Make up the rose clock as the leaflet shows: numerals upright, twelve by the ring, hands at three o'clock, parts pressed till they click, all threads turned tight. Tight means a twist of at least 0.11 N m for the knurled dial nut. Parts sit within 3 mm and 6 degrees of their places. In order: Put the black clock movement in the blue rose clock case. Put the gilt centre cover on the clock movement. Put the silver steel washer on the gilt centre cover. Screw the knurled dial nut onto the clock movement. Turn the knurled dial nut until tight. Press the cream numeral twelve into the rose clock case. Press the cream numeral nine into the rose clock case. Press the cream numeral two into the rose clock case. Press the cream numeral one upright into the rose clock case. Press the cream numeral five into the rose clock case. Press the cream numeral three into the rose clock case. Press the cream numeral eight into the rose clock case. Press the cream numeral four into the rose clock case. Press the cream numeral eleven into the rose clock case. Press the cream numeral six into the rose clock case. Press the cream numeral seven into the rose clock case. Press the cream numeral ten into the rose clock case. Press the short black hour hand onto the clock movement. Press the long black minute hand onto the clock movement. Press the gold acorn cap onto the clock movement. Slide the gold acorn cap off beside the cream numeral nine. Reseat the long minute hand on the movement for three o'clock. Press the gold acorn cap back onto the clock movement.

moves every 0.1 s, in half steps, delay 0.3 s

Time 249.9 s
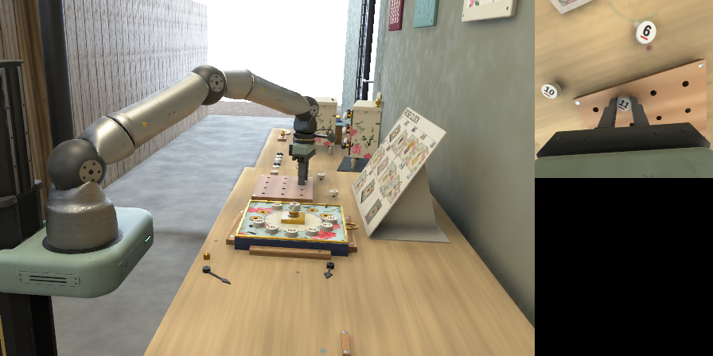C516 R527608616500600500469500405025e459529560

R504466452500486500500
R511468423500478500500
R514476401500470500500
R513482391500466502500
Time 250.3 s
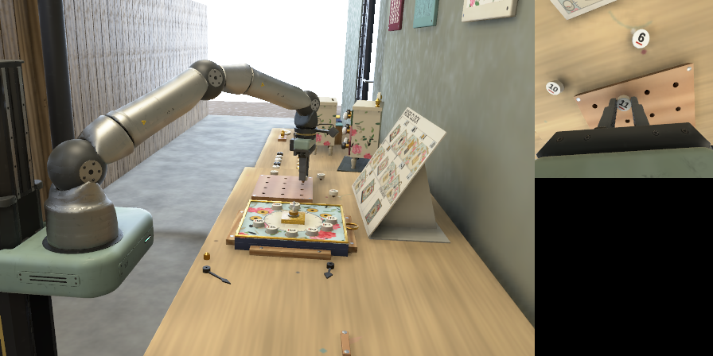C516 R527603612500600500473500404025e458525558

R511486391500466502500
R513492391498466500500
R513494389498466500500
R513498389500466500500
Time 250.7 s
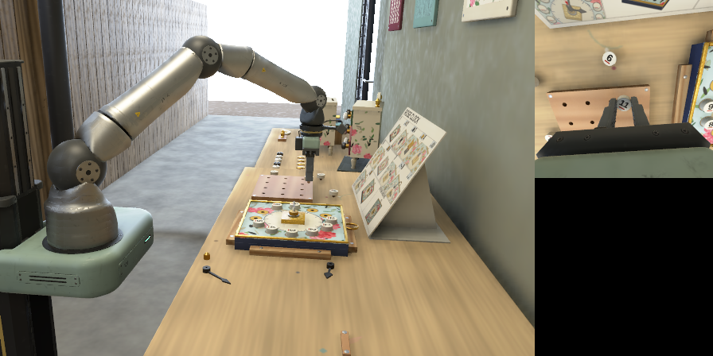C516 R530598591500600500496500400025e458511547

R513500389500466500500
R513502389500466500500
R513504391500466502500
R510508401500468500500e506488456
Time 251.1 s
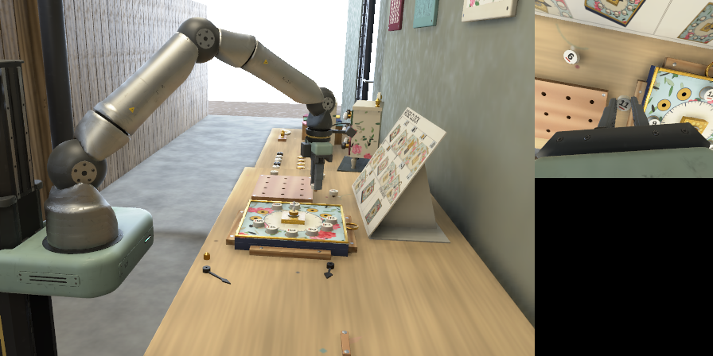C516 R533597566500600501522500402025e458501533

R509512414498474500500
R507512440498482500500
R505512466500490500500
R501508486500496500500
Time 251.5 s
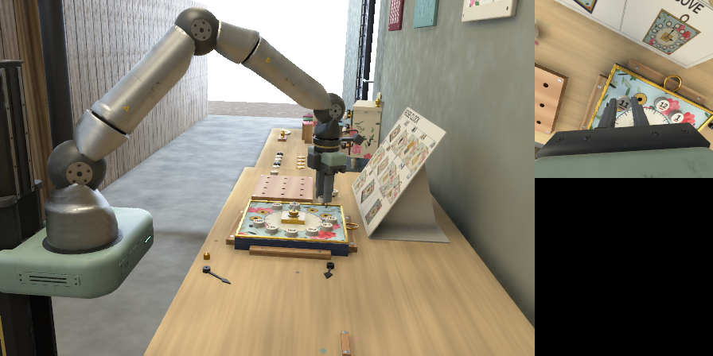C516 R535598543500600501545501411025e459497521

hold
hold
hold
hold
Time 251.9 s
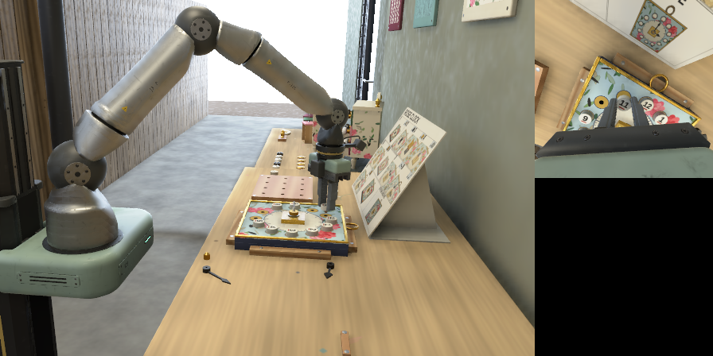C516 R536600537500600500551500414025e460496517

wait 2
R500508502
R500516502500498500500
R500520502
R500518500
R500514500
R500510500
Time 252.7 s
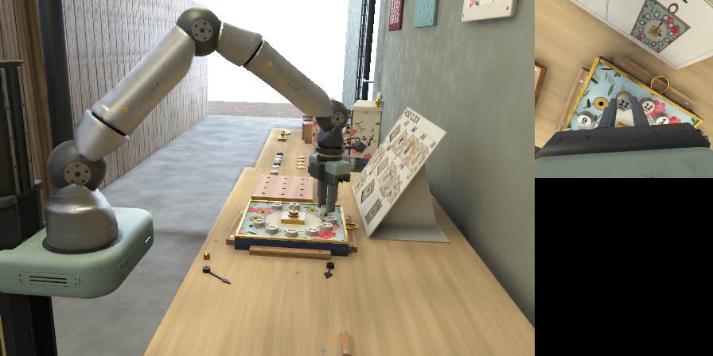C516 R536602537500600500552500414025e461497517

R500514500
R500516500
R500516500
R500514500
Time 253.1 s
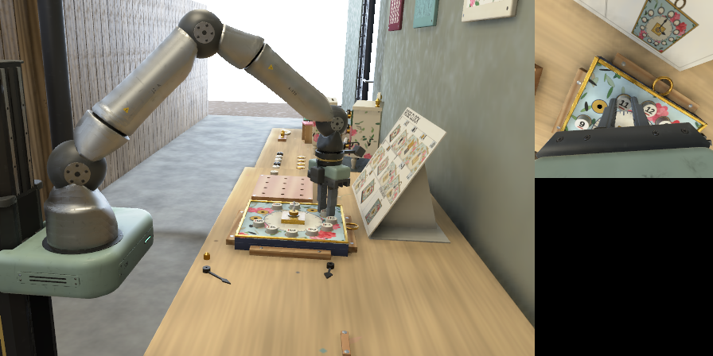C516 R536604537500600500552500414025e462498518

R500508500
R500502500
R500500500
R500498500
hold
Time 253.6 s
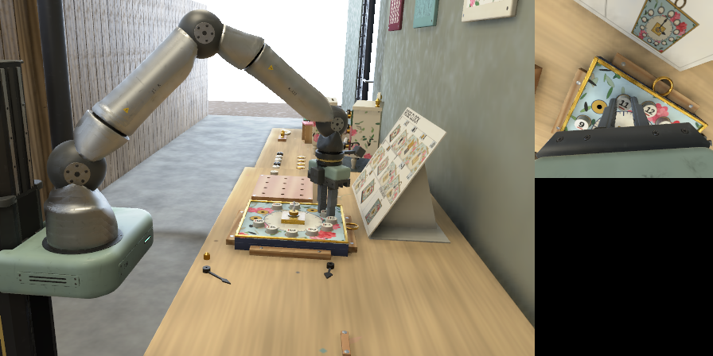C516 R536605537500600500552500414025e462498518

R500496500498500500500
hold
hold
hold
R500496500498500500510
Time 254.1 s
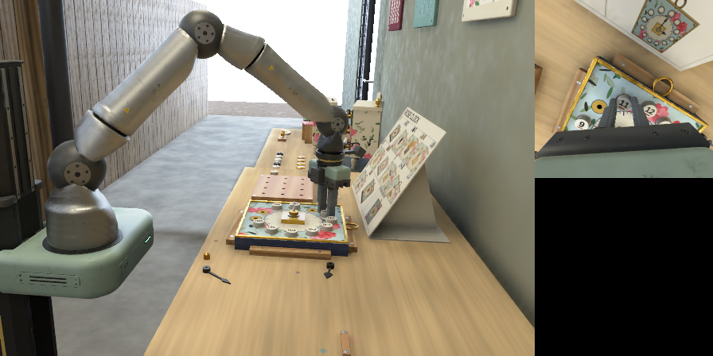C516 R536605537500600500552501414025e462498517

R500496500498500500508
hold
hold
R500496502
R500484504
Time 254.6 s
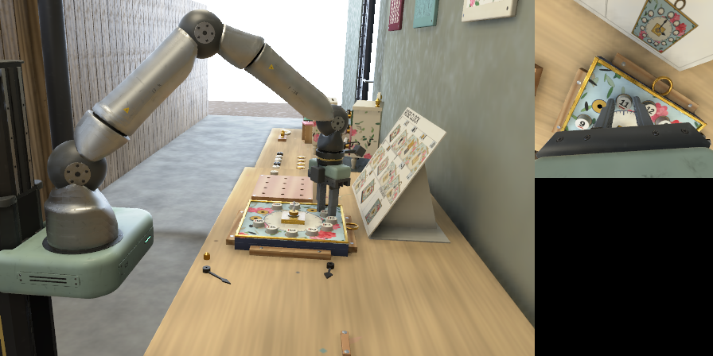C516 R536604537500600500552500415033e462498518

R504478522500498500500
R512480551500494500500
R517486580500490500500
R522490602500488500500
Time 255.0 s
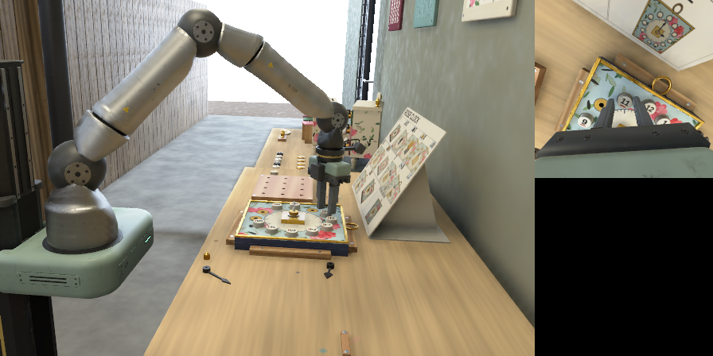C516 R536602538500600499552500415033e461498518

R525494614500486500503
R524500616500484500500
R524504616502484500500
R524510618502486500500
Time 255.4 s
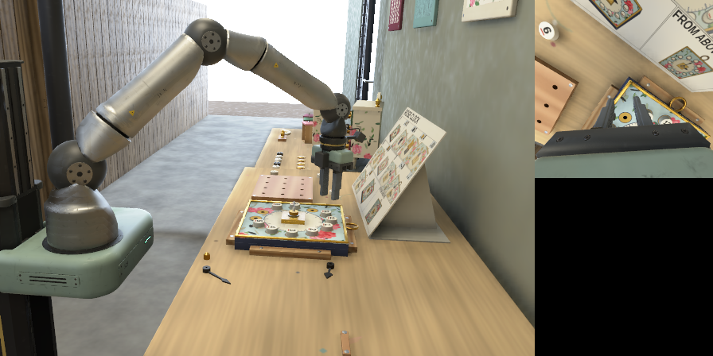C516 R541598557500600500558500419033e463502524

R525516612500488498500
R524522602500488498500
R518524578502490500500
R510524547502494500500
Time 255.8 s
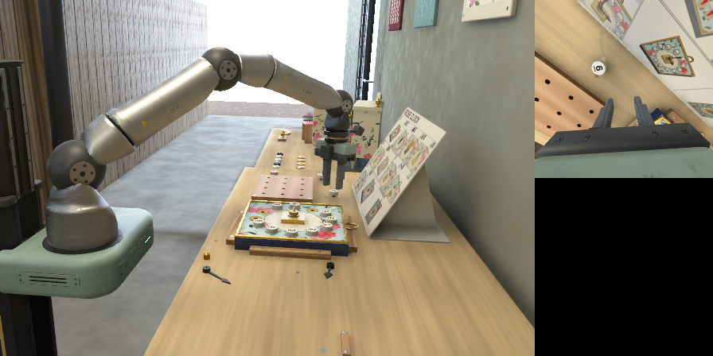C516 R546600582499600500567500426036e470517536

R506516521500496498500
R503508508
hold
hold
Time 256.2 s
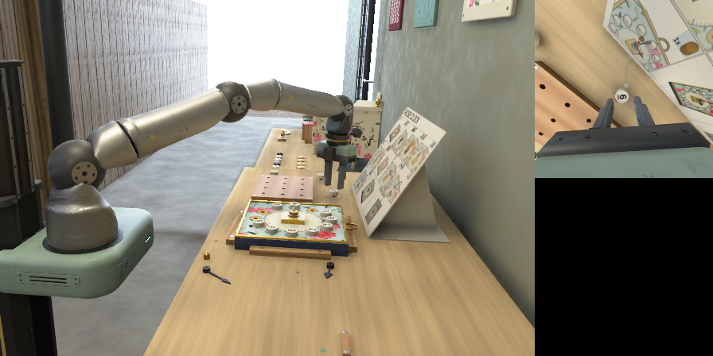C516 R549605597499600500572500430036e475537546

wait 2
R500508500
R500516502
R500522502
R500520502
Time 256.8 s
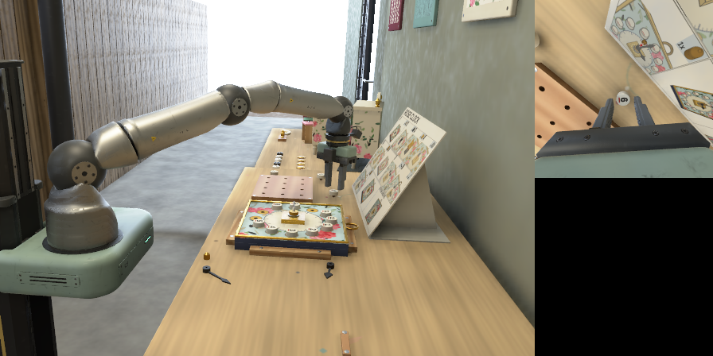C516 R549606597500600500572500431036e475539547

R500512502
hold
hold
R500500498500500500464
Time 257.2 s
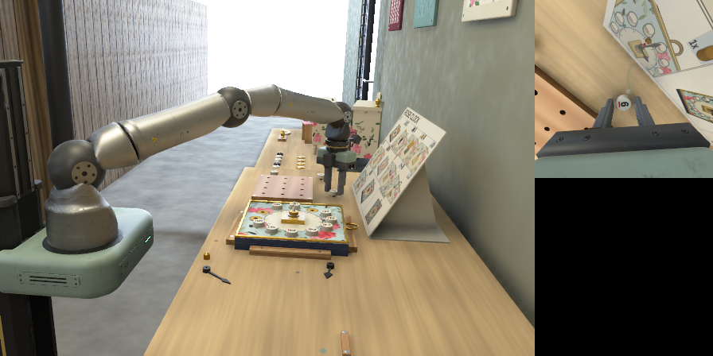C516 R549610598500600500572500431036e475540547

hold
hold
hold
hold
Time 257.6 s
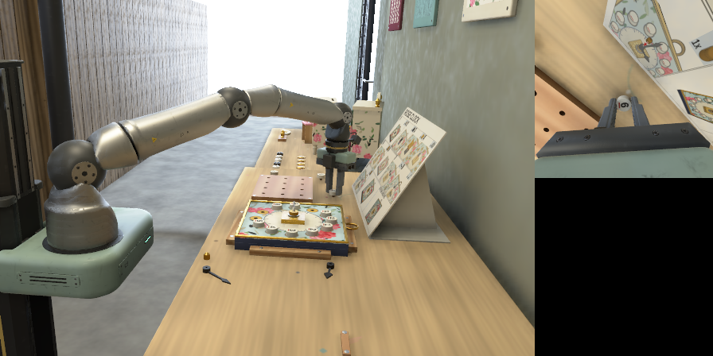C516 R549610598500600500572500431025e475540547

hold
R498486498
R493472493500498500500
R476464472500492500500
R458462448500484500500
R442464429500480500500
R431472416500476502500
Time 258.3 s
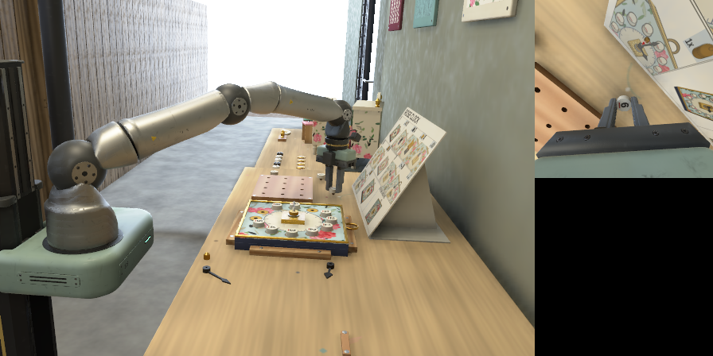C516 R549607597500600500573500431025e474537546

R425482409500474502500
R423486407500472502500
R421490409498472502500e444422445
R423492407498474502500e442432449
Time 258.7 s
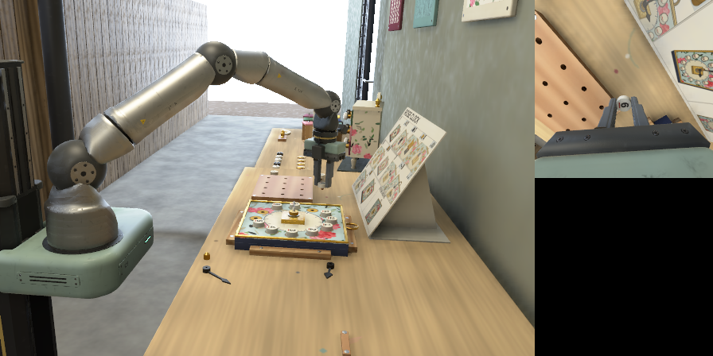C516 R537600583501600500582500443025e465511536

R423496407500474502500
R425500407500472502500
R425502409498472502500
R423502409498474502500
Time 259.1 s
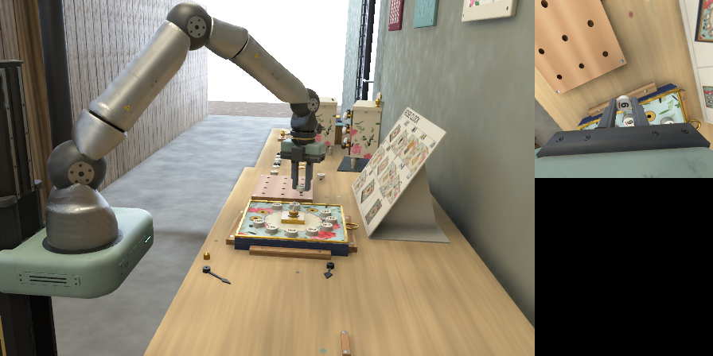C516 R520597563501600500592499461025e453493523

R429506414500476500500
R436510422500478500500
R455514444500482502500
R473514468500490502500
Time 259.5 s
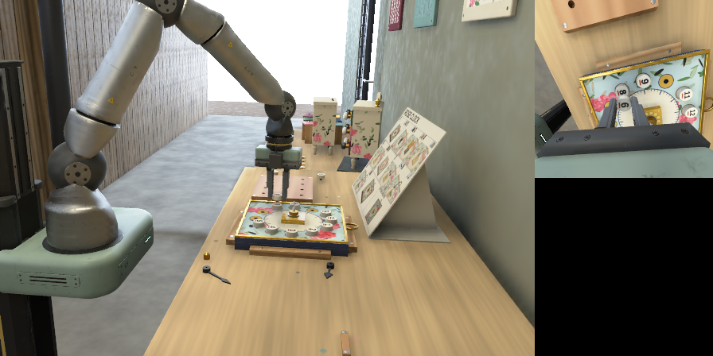C516 R503597543500600500598500481025e440482511

R487510485498496500500
hold
hold
hold
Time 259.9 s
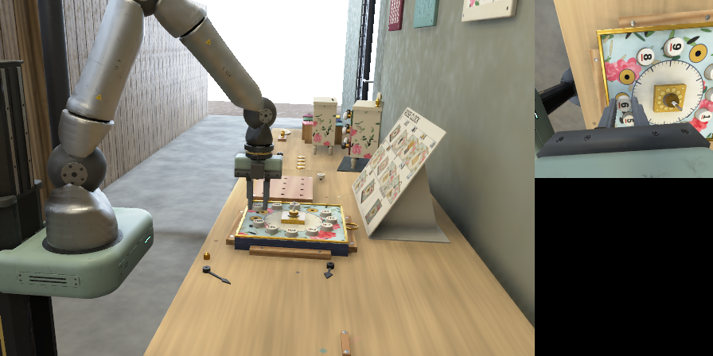C516 R493600530500600501600500494025e433478505

hold
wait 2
R500508500
R500516500
R500518500
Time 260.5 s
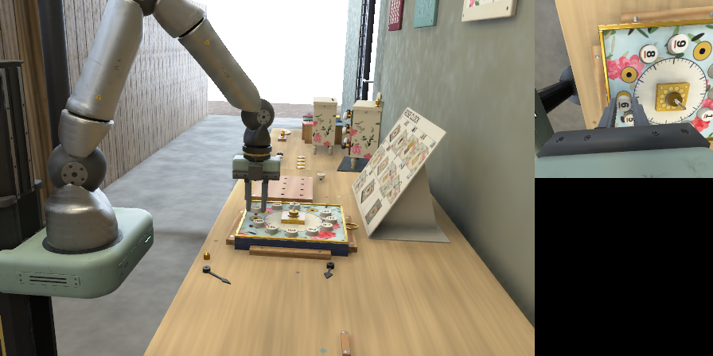C516 R492600529500600500600500494025e433478505

R500516500502502500500
R498514500
R500512500500500500500
R500510500
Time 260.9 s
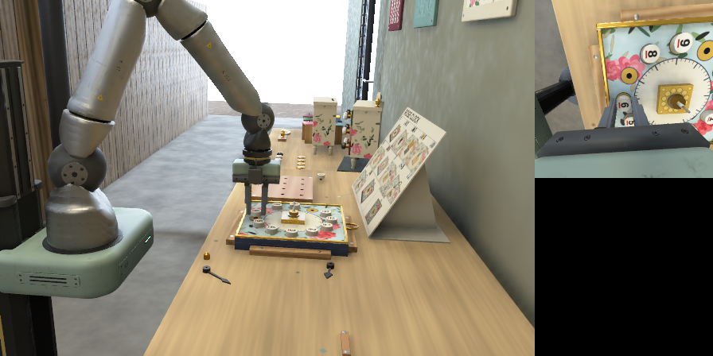C516 R492603529500600500600500494025e435479506

R500514500
hold
hold
R500506500
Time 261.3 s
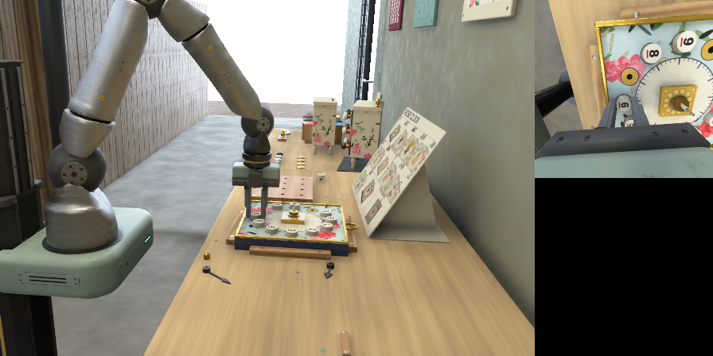C516 R492605529500600500600500494025e436479506

R500500500
R500496500
R500494500
hold
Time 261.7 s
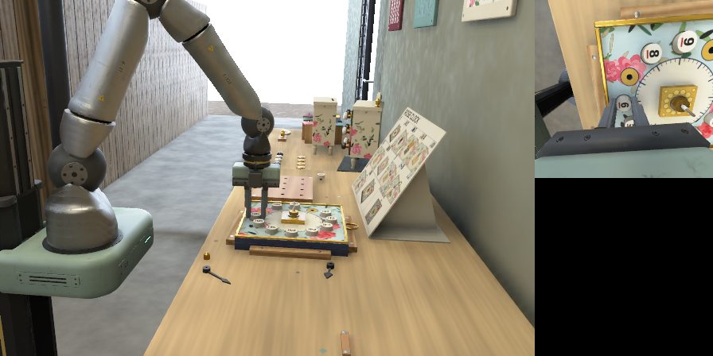C516 R492605529500600500600500494025e436479506

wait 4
R500496500500500500510
R500496500500500500508
hold
hold
R500496500
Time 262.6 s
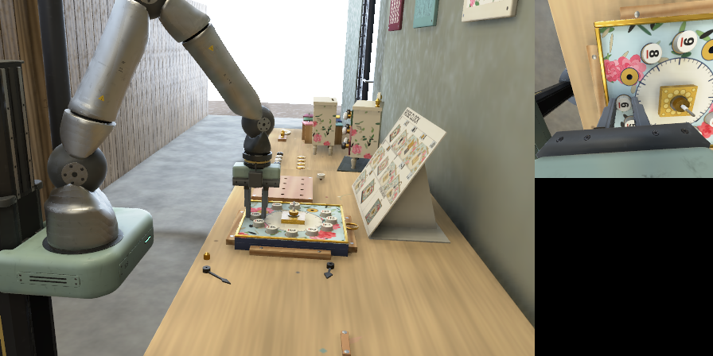C516 R493604529500600500600500494035e436479506

R500486504
R500480520
R504482545502500500500
R508488571
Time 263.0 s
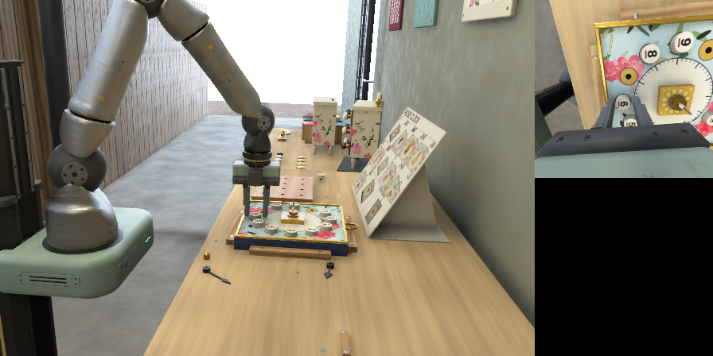C516 R492603529500600500600500494033e435479506

R510492593504500500500
R511494609
R511494611504500500500
R513496613504500498500
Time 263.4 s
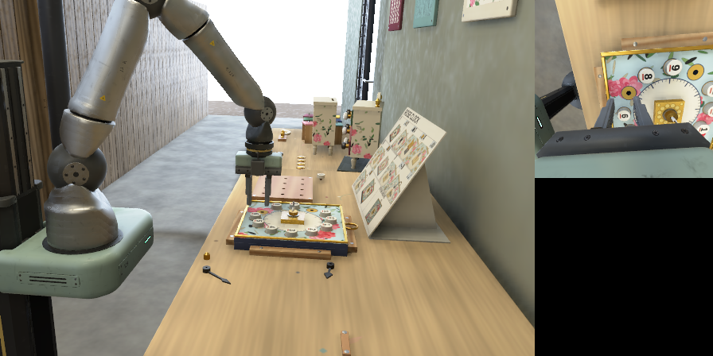C516 R494600541500600501600500494033e435479508

R513498611504500498500
R513498613506500501500
R511500613e523532558
R511502613504500498503
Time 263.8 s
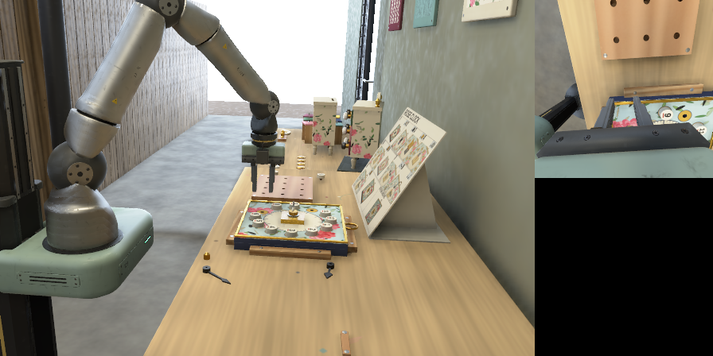C516 R496599566500600504600500494033e441483517

R511502613504500498500
R513502611504500498500
R513504613506500499500
R513504613
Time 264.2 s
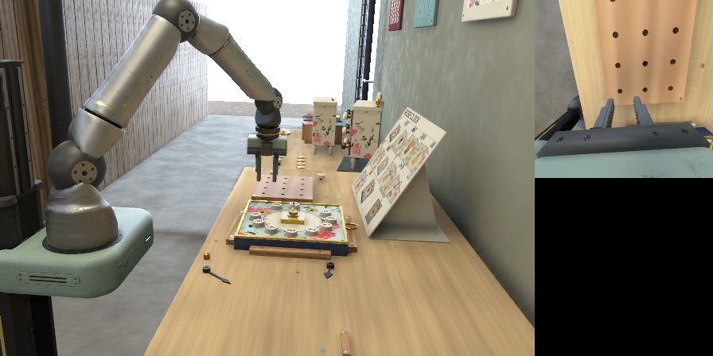C516 R499599591500600507600500494036e446491529

R515506612504500500500
R513508611504500500500
R513510611506500499500
R511512607
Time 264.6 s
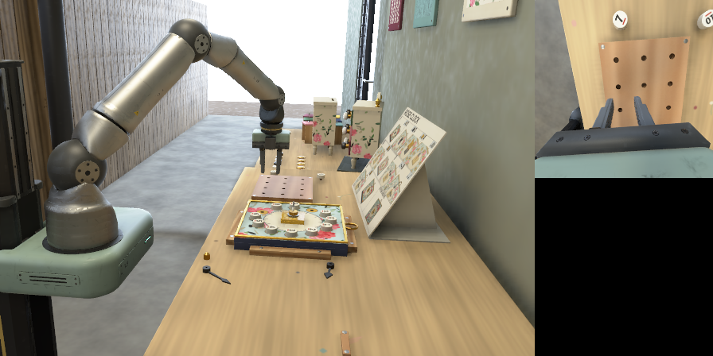C516 R502599616500600509600500494036e451502543

R510516597504500498500
R508518575504500498500
R506518547
R504512522
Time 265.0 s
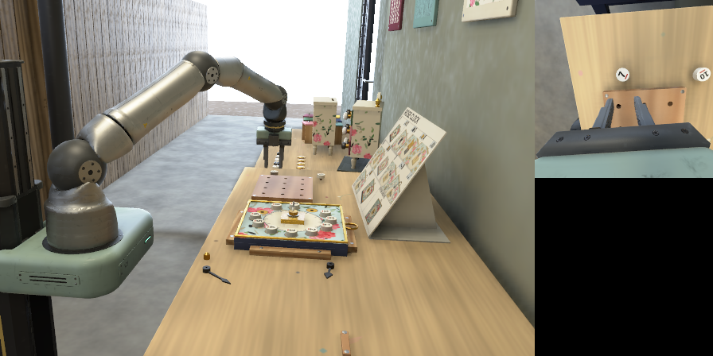C516 R504602640500599512600500494036e455520558

R503506508502500500500
hold
hold
hold
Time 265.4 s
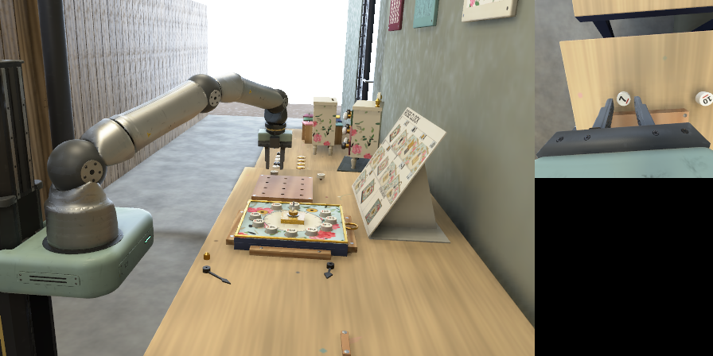C516 R505605649501599513600500494036e455535566

hold
R500506502
R500516504
R500520504
R500520502
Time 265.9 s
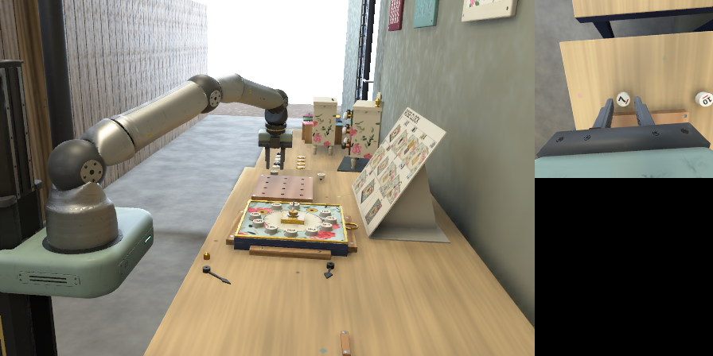C516 R505605649501599514600500494036e455535566

hold
R500504500
hold
R500500500500500500464
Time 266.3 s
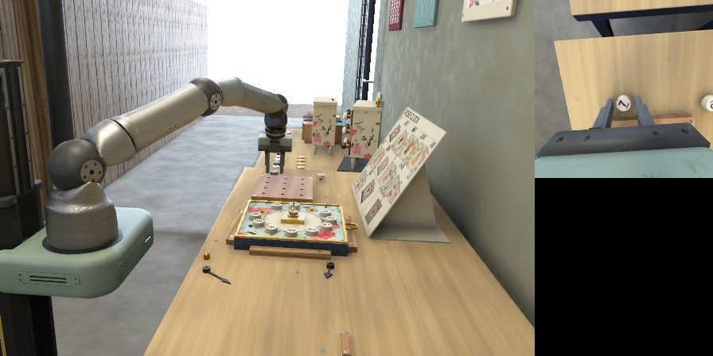C516 R505609649501599514600500494036e456537567

hold
hold
hold
hold
hold
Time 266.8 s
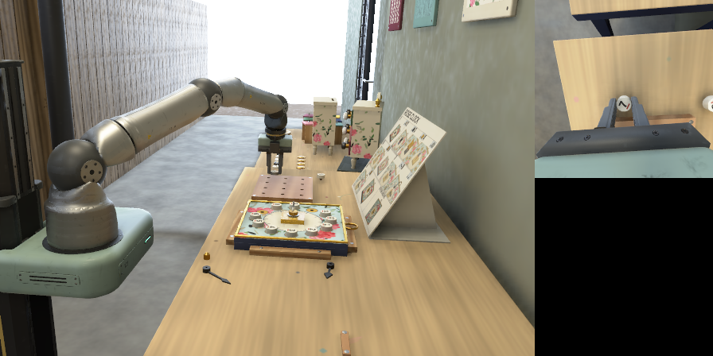C516 R505609649501599514600500494025e456537567

R500488498500502500500
R499476490500508500500
R497468460498528504500
R496464429496548506500
R494466407494564505500
R491474393493574507500
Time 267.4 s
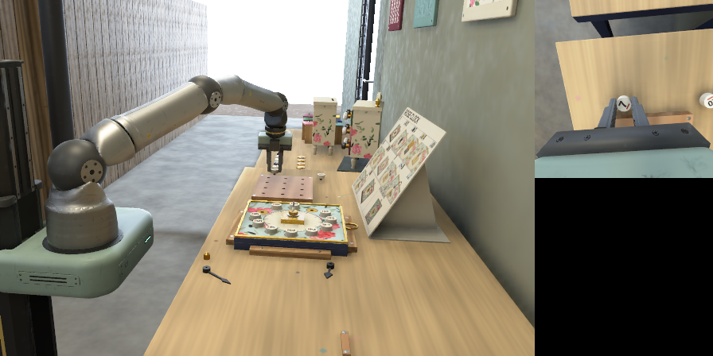C516 R505607648501599514600500491025e455534566

R491482389493578507500
R491486387492578505500
R489490387492578503500e457436464
R489490387494578503500
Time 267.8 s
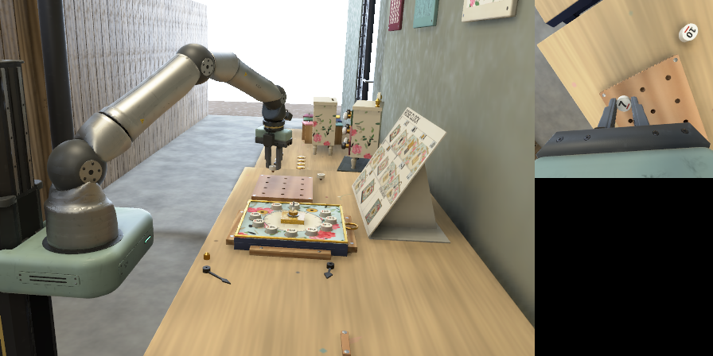C516 R504600630502599510585503448025e451513555

R491492387494578501500
R493496387494578499500
R489496389494578499500
R491496389494580498500
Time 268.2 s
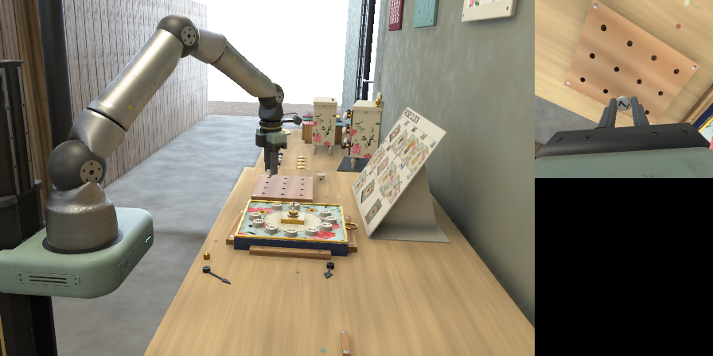C516 R502597605503600504541502409025e443498546

R493500389494580496500
R491502389494578496500
R491502387494578496500
R491504389495576494500
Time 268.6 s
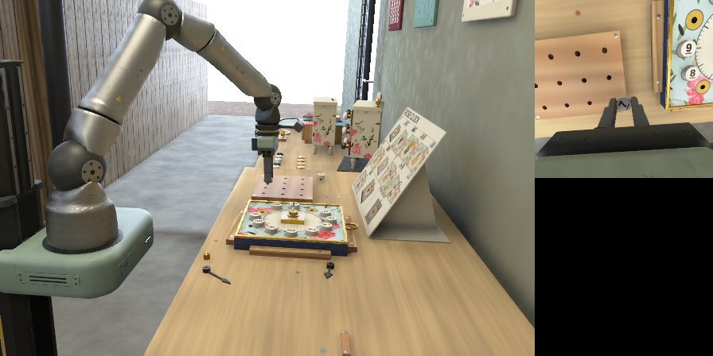C516 R500597580504600498481499402025e435489538

R493508397495572492500
R493510411497562492500
R495512437499544494500
R497512464498526498500
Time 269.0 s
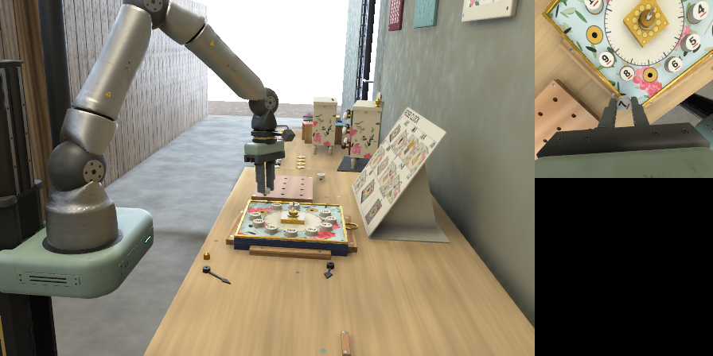C516 R498597555505599491429497429025e429484532

R499508486
R500502496498502500500
hold
hold
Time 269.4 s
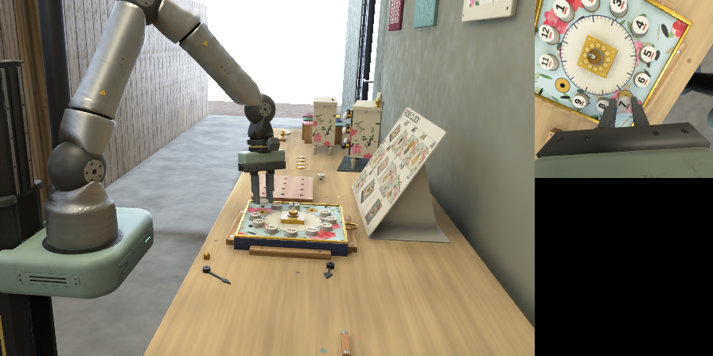C516 R497600541506599488409500458025e428482529

hold
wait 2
R498508500
R498516500502502500500
R500518500
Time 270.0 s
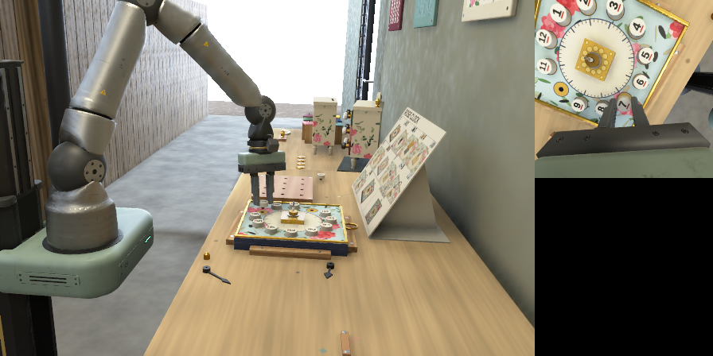C516 R497600540506599487409500459025e428482530

R500518500
R500514500
R500512500
R500512500
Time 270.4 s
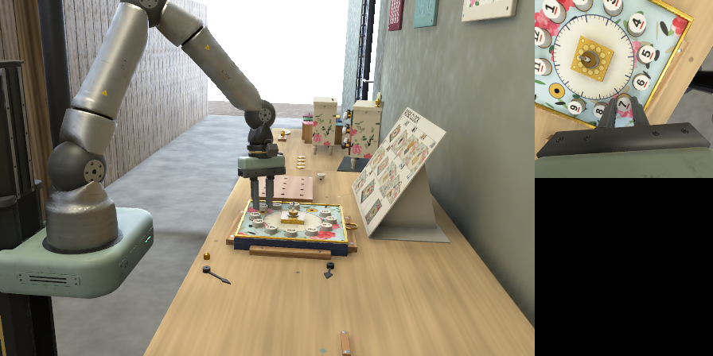C516 R496603540505599488408500460025e429483531

R500516500
hold
hold
R500506500
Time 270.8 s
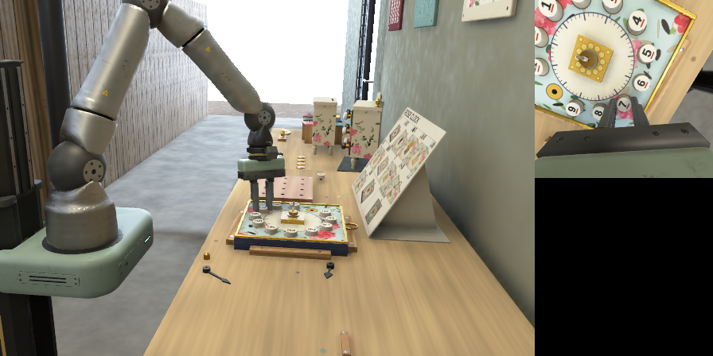C516 R496604540505599488408500460025e430484531

R500500502
R500498502
R500496502
hold
hold
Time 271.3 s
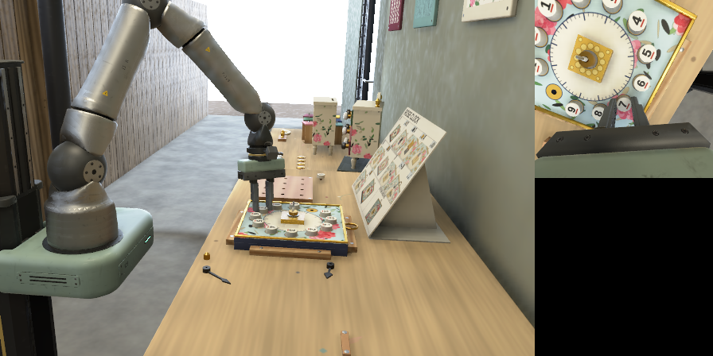C516 R496604540505599488408500460025e430484531

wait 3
R500496502500500500510
R500496502500500500508
hold
hold
R500492498
R500478498
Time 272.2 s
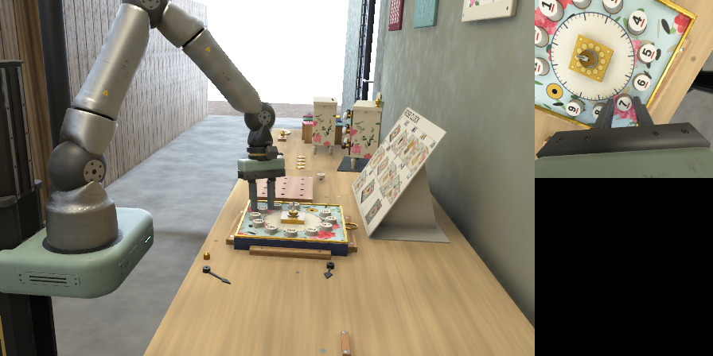C516 R496604540506599488408500460033e429484531

R500468500e481490492
R500466500
R500474502
hold
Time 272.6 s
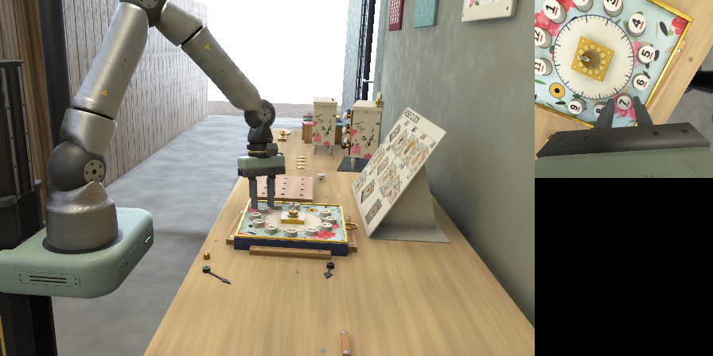C516 R496602540506599488408500460033e428483530

R500498500
hold
hold
B500500503
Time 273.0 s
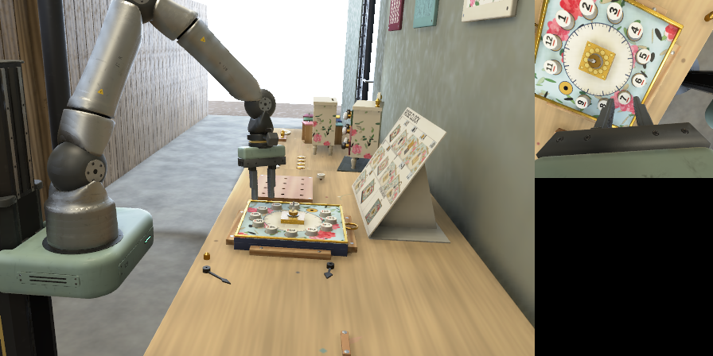C516 R496596540505599488408500460033e426481529

B500500512
B500500525
B500500538
B500500550
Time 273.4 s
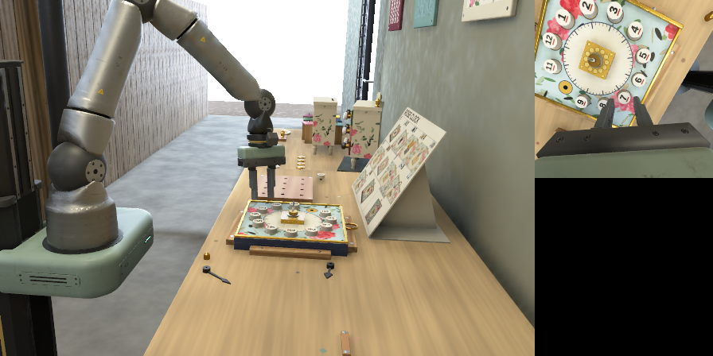C516 R496596541505599488409500459033e425481529

B500500559
B500500566
B500500571
B500500574
